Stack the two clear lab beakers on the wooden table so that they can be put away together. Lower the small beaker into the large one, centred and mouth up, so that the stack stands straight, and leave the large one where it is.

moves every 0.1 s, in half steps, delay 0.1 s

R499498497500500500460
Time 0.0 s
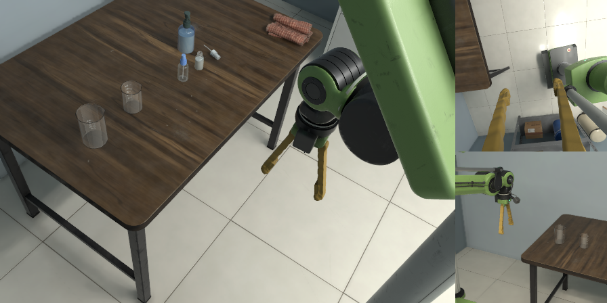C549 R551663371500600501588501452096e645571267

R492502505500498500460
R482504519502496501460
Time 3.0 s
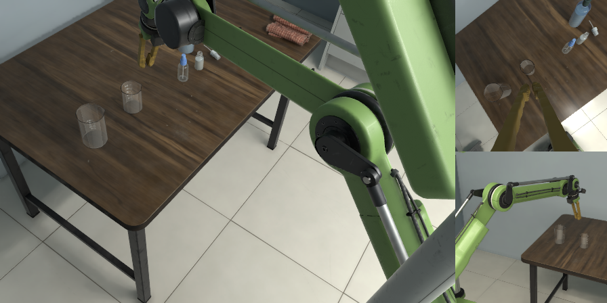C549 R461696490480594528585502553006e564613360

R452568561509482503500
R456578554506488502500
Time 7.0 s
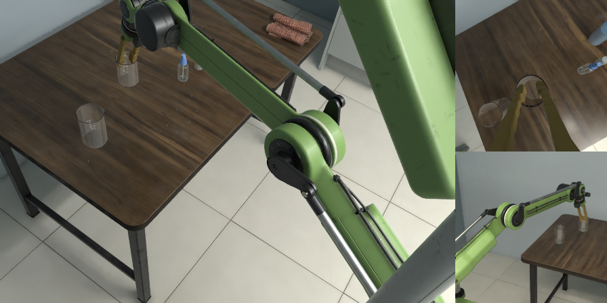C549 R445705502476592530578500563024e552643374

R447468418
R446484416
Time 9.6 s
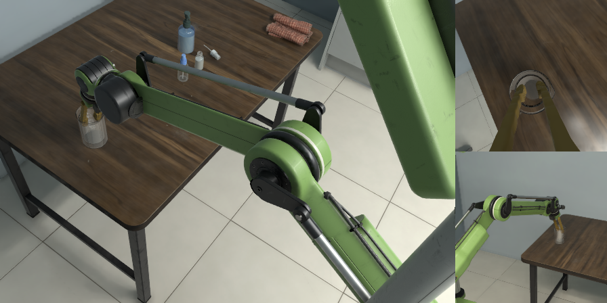C549 R423736468475592530578500563024e542636359

R501508498
R499506497
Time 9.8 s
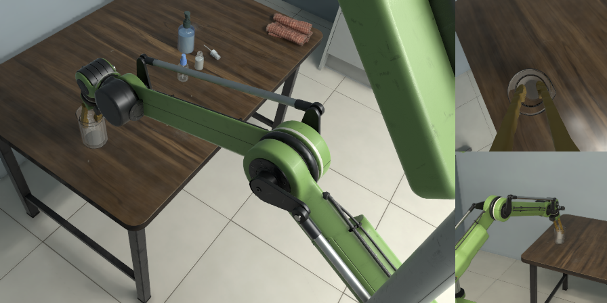C549 R423738468475592530578500563024e541637359

R499502497
hold
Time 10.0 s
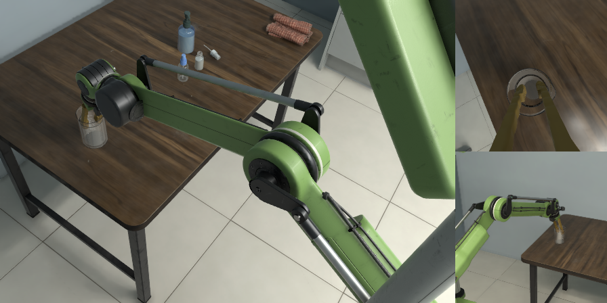C549 R423738467475592530578500563024e541637359

hold
R498500499500500500490
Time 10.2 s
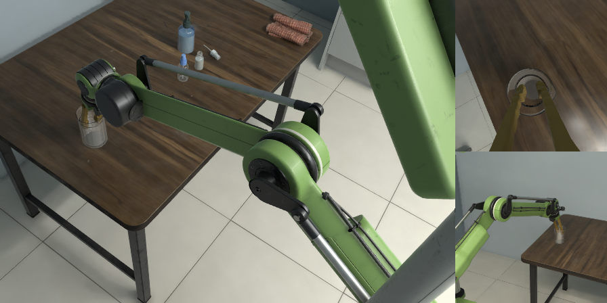C549 R423738467475592530578500563024e541637359

R498500499500500500490
R501500498500500500490
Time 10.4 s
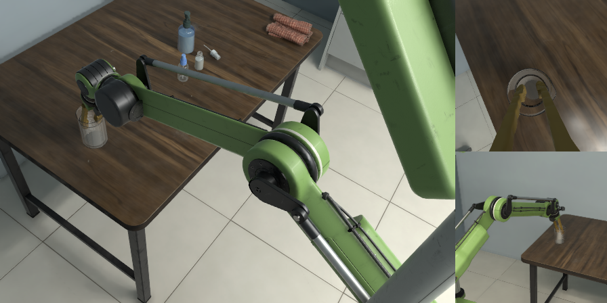C549 R423738468475592530578500563023e541637359

R501500498500500500490
R499500497500500500494
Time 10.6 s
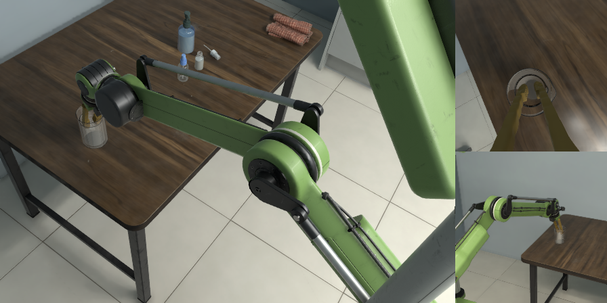C549 R423738468475592530578500563014e541637359

hold
hold
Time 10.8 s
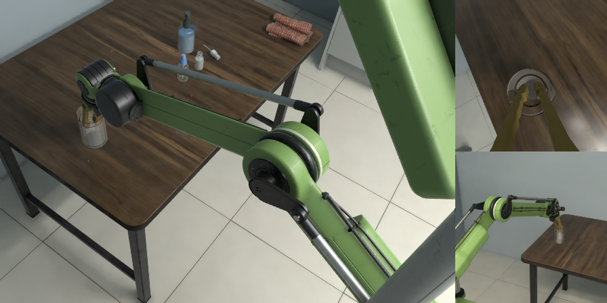C549 R423738467475592530578500563012e541637359

hold
R500488500
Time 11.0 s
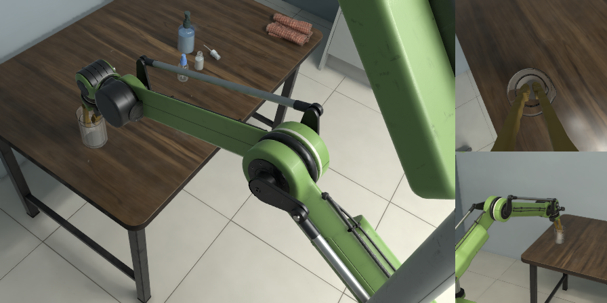C549 R423738467475592530578500563006e541637359

R500472500
R501448498
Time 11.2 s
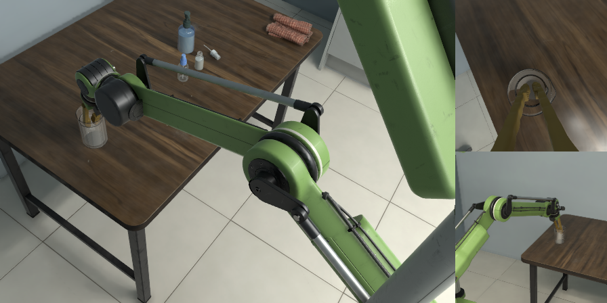C549 R423737468475592530578500563006e541637359

R499424497
R502406494500500500540
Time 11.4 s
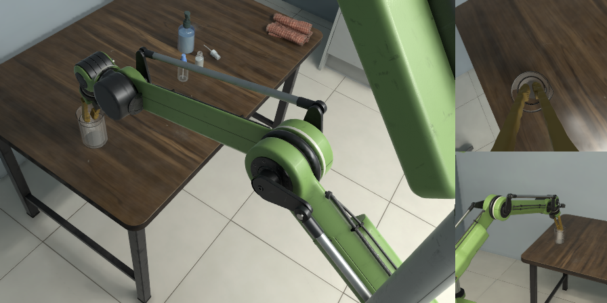C549 R423731468475592530578500563006e542635359

R507400488500500500540
R511400481502500501540
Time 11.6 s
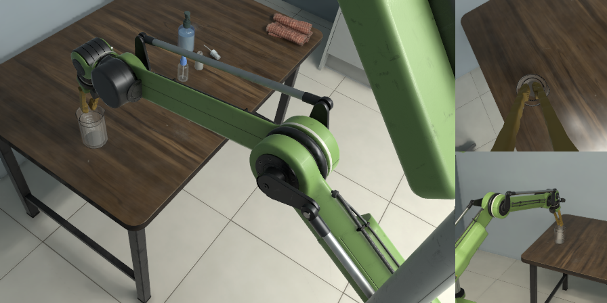C549 R424720467476592530578500563006e543632357

R515404476502500501540
R515422478500500500540
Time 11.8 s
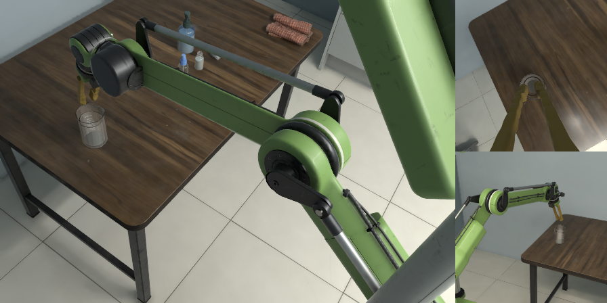C549 R425709465475592530578500563020e546626355

R511446483500500500540
R506472489500500500540
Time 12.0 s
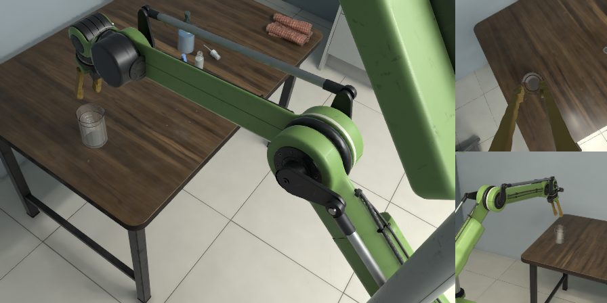C549 R427702463475592530578500563037e548620352

R502488494502500501540
R501496498502500501540
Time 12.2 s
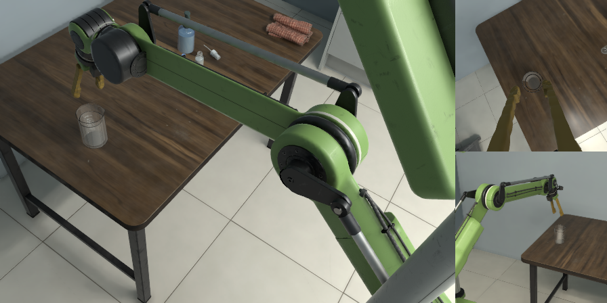C549 R427699462475592530578500563055e549618351

R499500497500500500536
hold
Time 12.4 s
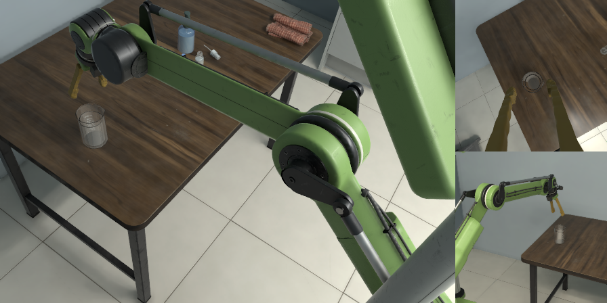C549 R427699462475592530578500563073e550618351

hold
hold
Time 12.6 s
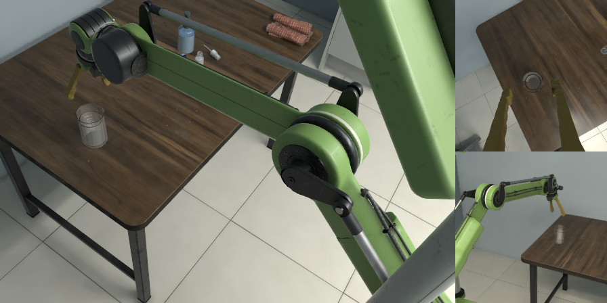C549 R427699462475592530578500563091e550618351

hold
hold
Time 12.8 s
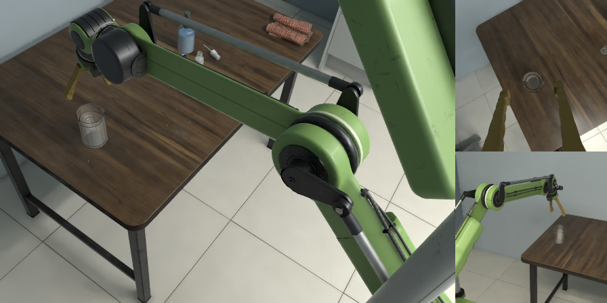C549 R427699462475592530578500563096e550618351

hold
hold
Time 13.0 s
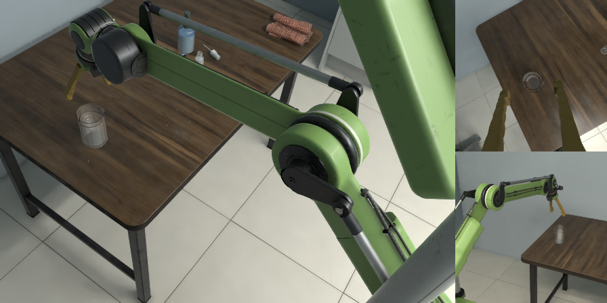C549 R427699462475592530578500563096e550618351

hold
hold
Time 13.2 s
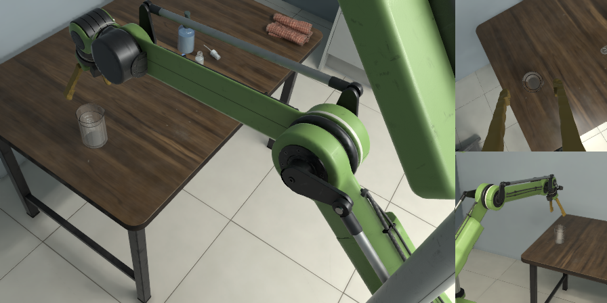C549 R427699462475592530578500563096e550618351

hold
hold
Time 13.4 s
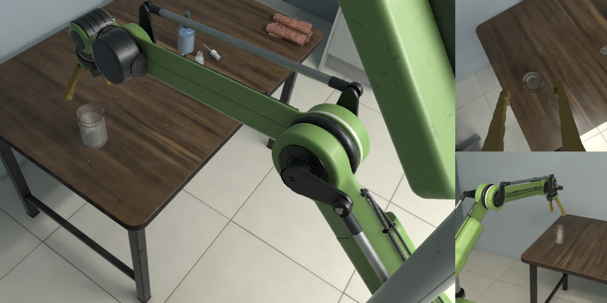C549 R427699462475592530578500563096e550618351

hold
hold
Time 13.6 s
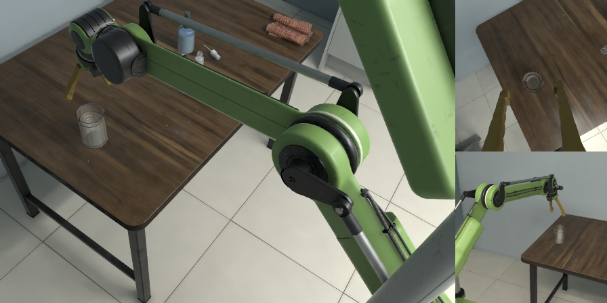C549 R427699462475592530578500563096e550618351

done
